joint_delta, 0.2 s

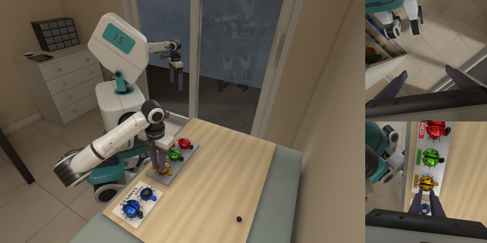R joints 77 143 -36 132 -47 114 -30, 89 -432 74, 0 1 -100, 57 -82 -1, 24. L joints 126 40 -99 93 -62 103 -126, 440 200 89, 0 0 -100, 0 100 0, 128. Torso joints 103. Base. Camera -49 -956 672, 34 74 -58, 91 -42 -1

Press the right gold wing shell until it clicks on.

R505503499508496497501476 B500500500
